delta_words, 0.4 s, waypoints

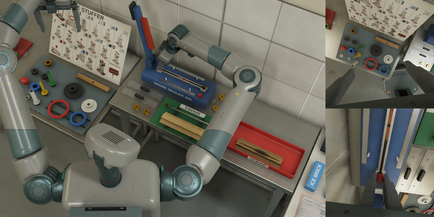R -32 1536 1197, -29 94 16, -49 0 -87, 17. L -417 1256 1169, 0 100 0, 100 0 1, 128. Base. Camera 2447, -1 85 53, 100 2 0

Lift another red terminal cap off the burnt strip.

R up 20 near 1 tipaway 0 close 9 L up 2 near 2 tipaway 0 B500500500
